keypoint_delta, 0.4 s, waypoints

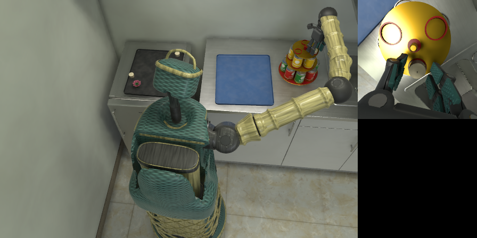R 674 1369 1343, 0 100 0, 88 0 48, 52. Base. Camera 1602, -6 83 55, 100 8 0

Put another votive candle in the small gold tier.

R487405505500501499500501499 B500500500
